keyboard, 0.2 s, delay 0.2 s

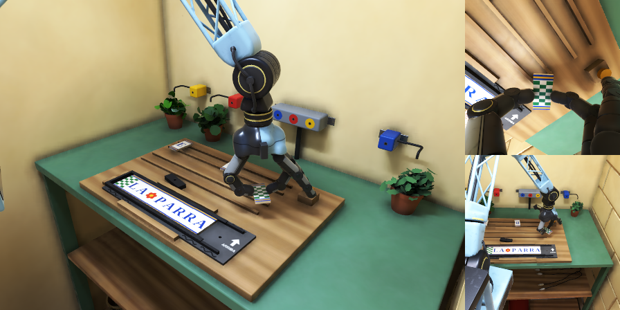R 67 435 675, 6 100 1, 99 -6 11, 27, tips 0 -26 158, 30 113 166, 0 24 160, -30 112 167. Camera 1330, 0 45 89, 100 -1 0

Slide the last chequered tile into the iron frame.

> a12 r1 s16 q18 x15
